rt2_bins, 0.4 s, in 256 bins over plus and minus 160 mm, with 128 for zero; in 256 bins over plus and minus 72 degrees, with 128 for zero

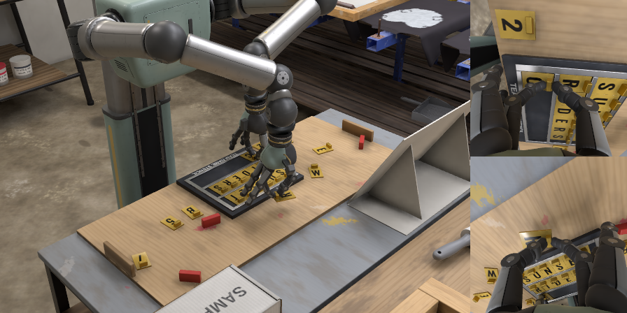R 615 -54 77, -2 -5 -100, -38 -92 5, 3, tips 0 -10 144, 23 87 141, 0 10 146, -23 84 143. L 399 74 50, -3 0 -100, 100 0 -3, 7, tips 0 14 145, 23 -79 145, 0 -11 147, -23 -79 145. Base. Camera 1558 -1018 987, -65 57 -51, 67 74 -3

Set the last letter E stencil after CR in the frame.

0 93 143 136 127 128 169 255 128 128 128 128 128 128 128 128 128 128 128 128 128 129 142 128 128 128 198 128 136 128 128 116 121 128 120 128 128 114 119 128 128 128
